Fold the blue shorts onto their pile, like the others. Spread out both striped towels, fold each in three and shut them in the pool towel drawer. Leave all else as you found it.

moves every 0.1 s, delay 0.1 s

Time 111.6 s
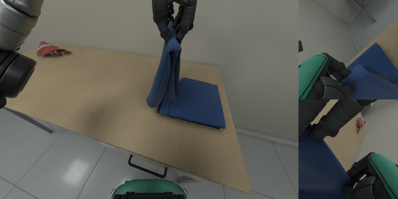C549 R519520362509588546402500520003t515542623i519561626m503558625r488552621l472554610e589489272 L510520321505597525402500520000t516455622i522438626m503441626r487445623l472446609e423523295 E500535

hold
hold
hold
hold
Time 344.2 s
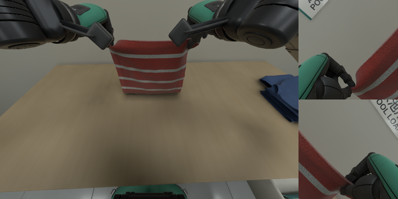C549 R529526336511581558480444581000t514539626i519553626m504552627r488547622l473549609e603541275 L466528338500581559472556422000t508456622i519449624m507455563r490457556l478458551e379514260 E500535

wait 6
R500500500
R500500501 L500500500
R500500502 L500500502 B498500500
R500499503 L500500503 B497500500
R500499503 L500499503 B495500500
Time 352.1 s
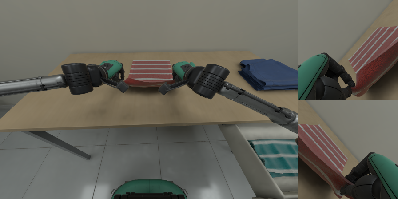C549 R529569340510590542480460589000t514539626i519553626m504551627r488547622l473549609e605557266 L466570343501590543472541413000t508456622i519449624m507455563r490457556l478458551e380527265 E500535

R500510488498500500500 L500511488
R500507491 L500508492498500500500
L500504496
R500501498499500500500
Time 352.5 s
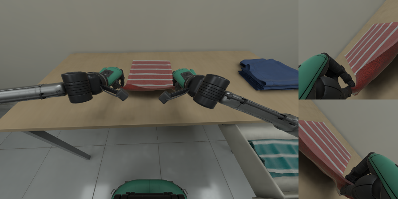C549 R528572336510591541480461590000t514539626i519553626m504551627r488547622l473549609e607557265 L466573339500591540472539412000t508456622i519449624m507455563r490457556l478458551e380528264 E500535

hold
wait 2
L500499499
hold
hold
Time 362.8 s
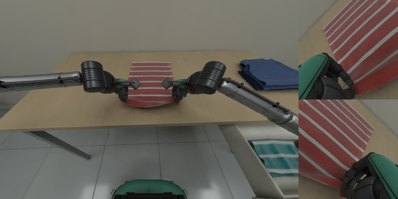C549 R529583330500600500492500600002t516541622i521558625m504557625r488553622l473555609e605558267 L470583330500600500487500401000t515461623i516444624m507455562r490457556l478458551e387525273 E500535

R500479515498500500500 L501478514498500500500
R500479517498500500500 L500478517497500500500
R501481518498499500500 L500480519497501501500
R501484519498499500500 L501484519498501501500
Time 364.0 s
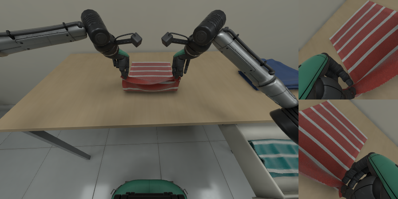C549 R530565351501600491490509599002t516541622i521558625m504557624r488553622l473555609e591550282 L470566352499600491485491401000t515462623i516444624m507455562r490457556l478458551e398518282 E500535

R501500520499500500500m501497499 L501500519498500501500
R501502521499500500500 L501502521498500500500
R501506522498500499500 L501505522
R500508523 L500508523499501500500
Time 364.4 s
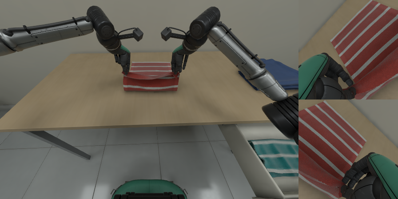C549 R530566360501599488490512599002t516541622i521558625m504557625r488553622l473555609e586549286 L471566360498599488485488402000t515462623i516444624m507455562r490457556l478458551e403519286 E500535

R500509523499499500500t500511496 L500510523498501501500
R501510522499499500500 L501511522e518502510
R501511520499500500500 L501511520499500500500
R500511517499500500500i500492497r500499500l500499500 L500510517
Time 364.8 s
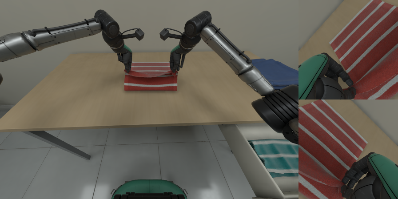C549 R531570368502599485489515598002t516541622i521558625m504557625r488553622l473555609e582548288 L471570369498599485485485402000t515462623i516444624m507455562r490457556l478458551e409521289 E500535

R500511515 L500511515499500500500
R500511513499500500500 L500512513
R500512512m500496498 L501513512499500500500
R501514512 L501513512
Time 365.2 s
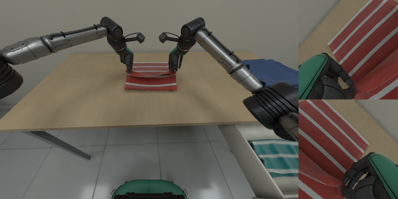C549 R531575375502599483489517598002t517541622i521558625m504557625r488553622l473555609e577548291 L471576376498599484485483403000t515462623i516444624m507455562r490457556l478458551e415524293 E500535

R500514511500500499500 L500513511499500500500
R500514510499500499500 L500513510
R500512509 L500513508
R501511507 L500512507500501501500
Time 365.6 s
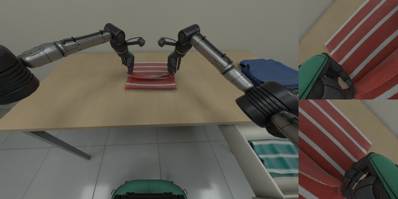C549 R531582380502598482489518598002t517541622i521558625m504557624r488552622l473555609e571548292 L471582381498598482485482403000t515462623i516444624m507455562r490457556l478458551e422528295 E500535

R500509505500500500500 L500509505
R500507503 L500507503500500500500
Rm500497499
hold
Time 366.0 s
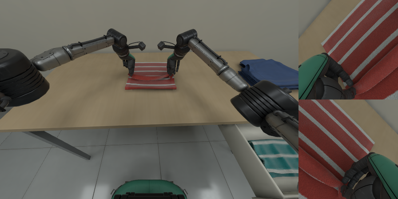C549 R531585382502598481489519598002t517541622i521558625m504557624r488552622l473555609e570548293 L471586383497598482484481403000t515462623i516444624m507455562r490457556l478458551e424529295 E500535

L501499500
hold
hold
hold
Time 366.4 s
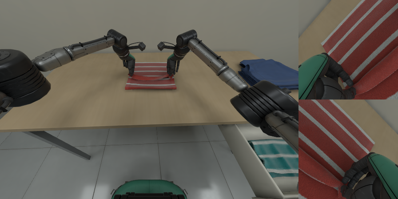C549 R531585382502598482489519598002t517541622i521558625m504557625r488552622l473555609e570548293 L471586383497598482484482403000t515462623i516444624m507455562r490457556l478458551e424530296 E500535

Rt500510497
Rt500509497i499492498 Lt501487495i502512495
R500499499502499501500t500505498i499495498m500498499r500502500l500502500 L500498499501500500500t501491497i502509497m500500502r500501502l500501501
Rt499498501i500499500m500502500r500506500l500506500 L500498499502500500500t500500499i500500499m500501507r500502506l501501502
R500498499502500500500t499491501i500505500m500506500r500511500l500509500 L500498499503500499500t500507501i499493501m500502508l501502507
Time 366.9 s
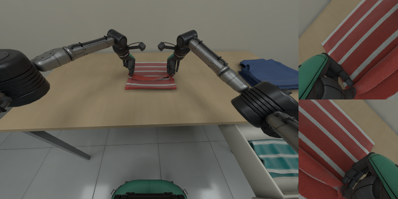C549 R531585382502599483488517598003t516540623i521558625m504557625r488555622l473557609e571549292 L472586383497599483484483403000t516462623i517444624m507456565r490458558l478459552e423529295 E500535

R500497499503501500500t499492501i500503500m500504500r500507500 L499498499503500499500m499501508r500501508l500502505
R500497499504500500500t499488501i500508500m500507500r500509500l500508500e509501498 L499498499503500500500t500510501i499490501r500501505l500501503
R500498499503500501500t499496501i500503501m500503501r500503500l500504500 L500497499503500500500t499504500i499496500l500500502
R500497500503500501500t500493500i500507500m500507500r500507500l500507500 L500497500504500499500t500507500i500494500m500500502r500500501
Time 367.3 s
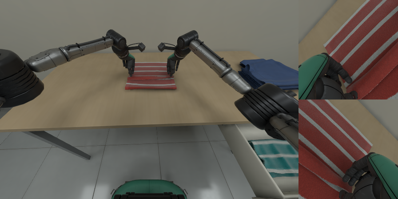C549 R531584382502599488488513599019t515530624i521564625m504564625r488565622l473566609e573549291 L471585383498599487484487402010t515471624i516435625m506457573r490460565l478461557e421529295 E500535

R500497499503500501500t500498500i500502500m500503500r500502500l500503500 L500497500504500499500t500502500i500498500e493495498
R500497499503500500500t500493500i500507500m500507500r500507500l500507500 L500498499503500499500t500507500i500493500m500500501l501500501
R500497500503500500500t500498500i500502500m500502500r500502500l500502500 L500497499503500500500t500503500i499497500
R500497502504500500500t500496500i500503500m500503500r500503500l500503500 L500496502503500500500t500503500i499497500
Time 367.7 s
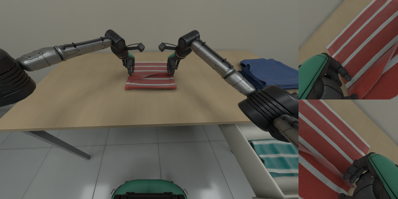C549 R531583382501600492488508599032t515524624i521570626m504571625r488571622l473573609e576550290 L471584383499600493484493402019t515477624i515429625m506457574r490460566l479461559e417527293 E500535

R500497504504500501500t500499500m500501500 L500497505503500499500l500500501
R501497508503501501500 L500497508503499499500
R501496511503501500500i500499500m500499500r500499500l499499500 L500496510504499500500t500499500
R500495512503501500500i500499500r500499500 L500495511503499500500t501495499i501504499m500500499r500500499l500500499
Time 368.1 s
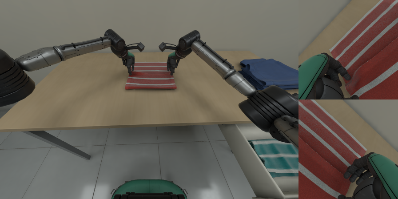C549 R531582385500600497489503599034t515523624i521571625m504571625r488572622l473574609e576550290 L471583386500600497485497401020t515477624i515429625m506457574r490460566l479461560e417528294 E500535

R500494510503501500500m500499500 L500494511503499499500t500499500i500502500m500499500r500500501l500501500
R500492509503501500500t501505500i500498500m500499500r500499500l500499500 L500492509t500497500i500504500m500500499r500500499
R500490507502501500500t500502500i500499500m500499500 L501490507502499500500t500501501i500499501m500500501r500500501
R500488506t500504500i500497500m500498500r500499500 L501488506502499500500t500498500i500502500m500500501r500500499
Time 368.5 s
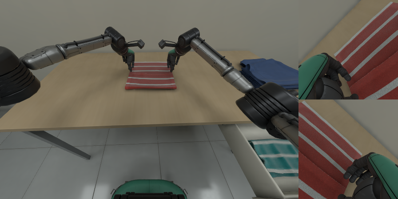C549 R531579390500600501491499600029t515526624i521569625m504570625r488570622l472572609e573548292 L472579390500600501486501401015t515474624i515432625m506457574r490460566l478462560e421527295 E500535

R501487506501501500500t500499500i500499500r500499500l500499500 L500488506502499500500t500493499i500507499m500500498r500500498l501499498
R500488505502501500500r500499500 L499489504t499500500i500501500m500499500r500500501l500499500
R500491503t500499500l500499500 L500491503t500502500m500500501r500500501
R500495501 L500494502l500500501
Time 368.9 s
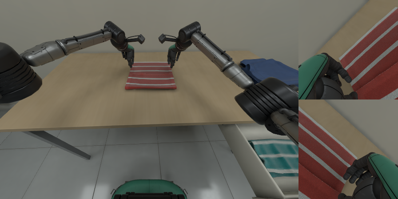C549 R531574392500600503492497600028t515525624i521568625m504568625r488569622l472571609e571546293 L471575393500600502487502401013t515473624i516433625m506456574r490460566l478461559e422526295 E500535

hold
L500499499
hold
hold
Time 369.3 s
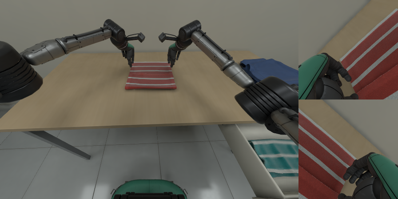C549 R531574392500600503492497600028t515525624i521568625m504568625r488569622l472571609e571545293 L472574393500600502487502401015t515474624i516432625m506457575r490460566l478461560e422526295 E500535

hold
B503500500
B508500500
B514500500
B519499500
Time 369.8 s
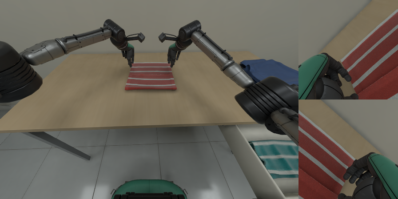C549 R531573392500600503492497600028t515525624i521568625m504568625r488569622l472571609e571546293 L472574393500600503487503401015t515474624i516432625m506457575r490460566l478461560e422526295 E500535

B523499500
B527499500
B530499499
B532499499
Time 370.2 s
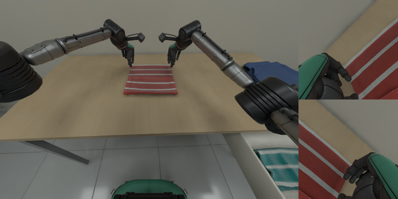C549 R531574392500600503492497600028t515525624i521568625m504568625r488569622l472571609e571546292 L472574393500600502487502401015t515474624i516432625m506457575r490460566l478461560e422526294 E500535

B532499500
B532499500
B531499500
B529499499
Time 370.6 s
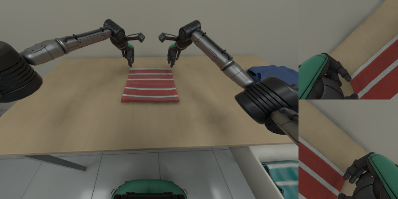C549 R531574392500600503492497600028t515525624i521568625m504568625r488569622l472571609e571545291 L472574393500600502487502401015t515474624i516432625m506457575r490460566l478461560e422526293 E500535

B526499500
B522499500
B517500500
B512500500
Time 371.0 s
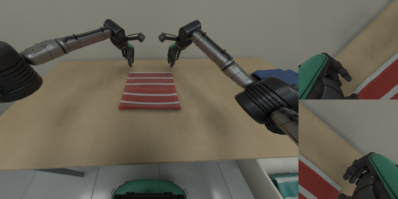C549 R531574392500600502492498600028t515525624i521568625m504568625r488569622l472571609e571545292 L472574393500600502487502401015t515474624i516432625m506457575r490460566l478461560e422526294 E500535

B506500500
hold
hold
hold
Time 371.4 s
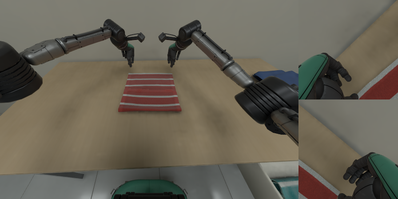C549 R531574392500600503492498600028t515525624i521568625m504568625r488569622l472571609e571545293 L472574393500600502487502401015t515474624i516432625m506457575r490460566l478461560e422526295 E500535

L500500500
hold
hold
hold
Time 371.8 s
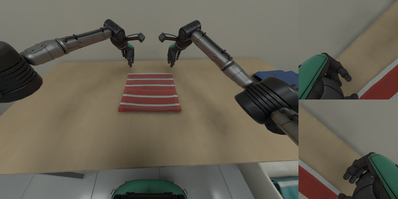C549 R531574392500600503492497600028t515525624i521568625m504568625r488569622l472571609e571545293 L472574393500600502487502401015t515474624i516432625m506457575r490460566l478461560e422526295 E500535

R500500499 L500500499
R500508499 L498508499
R501517499 L496517498501499500500
R501523499 L494523497
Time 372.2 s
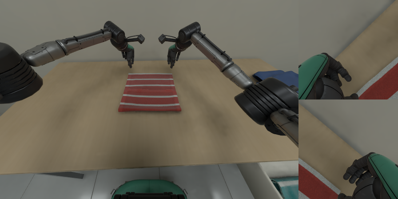C549 R531577392500600503492497600028t515525624i521568625m504568625r488569622l472571609e572547293 L471578392500600503487503401015t515474624i516432625m506457575r490460566l478461560e421527295 E500535

R501525498500501500500 L494525497501498500500
R501524498 L495523498
R501520499 L497521498
R501515499 L498515499
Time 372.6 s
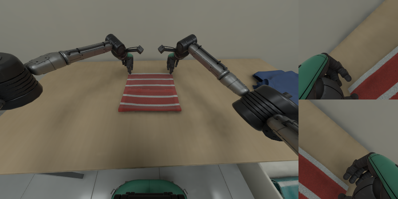C549 R532586391500600503492498600028t515525624i521568625m504568625r488569622l472571609e572551291 L469587392500600504489504401015t515474624i516432625m506457575r490460566l478461560e419531294 E500535

R500511499500500501500 L499512499
R500509500 L500508500
R500507500 L500507500
R500505500 L500505500
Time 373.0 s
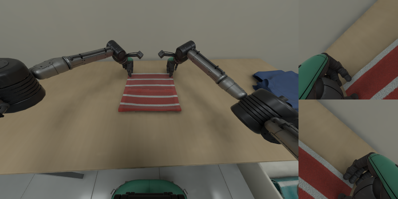C549 R532592391500600502493498600028t515525624i521568625m504568625r488569622l472571609e572554290 L469592391500600504489504401015t515474624i516432625m506457575r490460566l478461560e419534294 E500535

R500503500 L500504499
hold
Lt500501501
Li499499500
hold
R500501500
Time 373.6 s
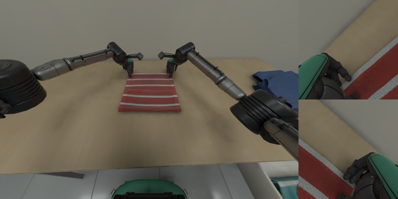C549 R532592392500600502493498600028t515525624i521568625m504568625r488569622l472571609e572554291 L469593391500600504489504401014t515473624i515432625m506457575r490460566l478461560e419534294 E500535

L500502500499500500500t500502500
Rt500502500i500498500m500498500r500498500l500498500 Lt500499500i500502500
R500501499t500505499i500497499r500494500l500494500 L500502500499500500500t501495499i501505499m500500499r500500499
Rt501512497i500494498m500497499r500494500l500494500 Lt501489498i501511498m500500497r500500497l500500498
Rt502517496i500491498m500496499r500495500l500495500 Lt501485496i502514496l501500497
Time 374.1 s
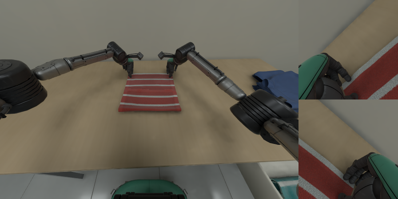C549 R532592391500600502492498600025t515527624i521566625m504567625r488567622l472569609e572554290 L469593391500600503489503401013t515473624i515433625m506457574r490460566l478461560e420534294 E500535

Ri500493499 Lt501487496i502512496m500500497r500500497
R500500499i500495499m500497499r500498500l500498500 L500501499t501490497i502509497m500500497r500500497l501499497
R500500498t500505498i500496499m500497499r500497500l500497500 L500501498m500500497r500500497
R501500497m500497499r500497500l500497500 L499501497t500493498i500507498m500500497r500500497l500500498
